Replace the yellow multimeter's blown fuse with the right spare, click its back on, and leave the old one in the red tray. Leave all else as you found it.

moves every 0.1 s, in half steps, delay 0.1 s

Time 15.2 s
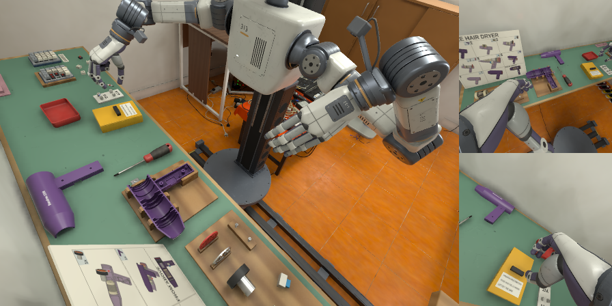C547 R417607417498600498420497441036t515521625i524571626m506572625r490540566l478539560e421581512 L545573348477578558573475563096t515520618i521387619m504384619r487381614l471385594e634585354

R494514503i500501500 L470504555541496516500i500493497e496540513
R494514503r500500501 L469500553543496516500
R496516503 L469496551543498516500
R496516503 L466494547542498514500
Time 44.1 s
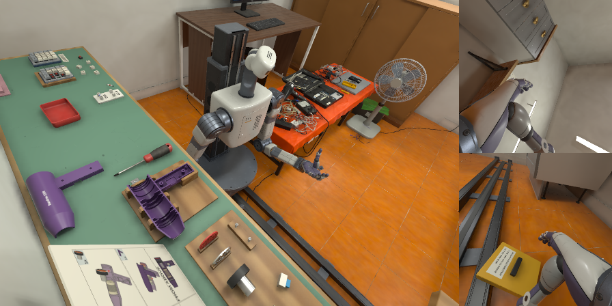C547 R559819382537592512526503403096t515475616i521618617m504619618r487619614l472616593e477747453 L639680418501401488507488599096t515524616i521382617m504382618r487381614l471385594e593751513

R511556508510504501500e512506468
R511556508508504501500e514506470
R509550509506504501500e519506479
R509546507
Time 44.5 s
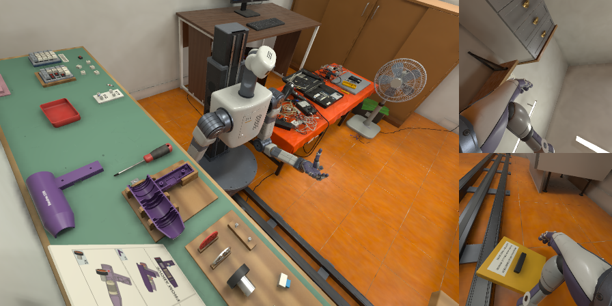C547 R561828384537592517523508403096t515475616i521618617m504619618r487619614l472616593e479748448 L639680418501401488507488599096t515524616i521382617m504382618r487381614l471385594e593751513

R509540507
R509532507
R503522506
hold
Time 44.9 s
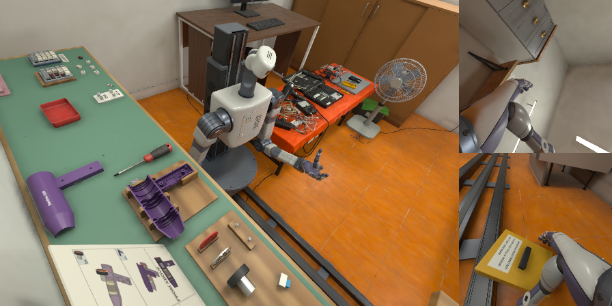C547 R562836386537591518522510403096t515475616i521618617m504619618r487619614l472616593e483749446 L639680418501401488507488599096t515524616i521382617m504382618r487381614l471385594e593751513

hold
Rt500502501i500494504m500493504r500494504l500494505
Rt500512507i500488507m500487507r500488507l500488509
Ri500487507m500487506r500488507
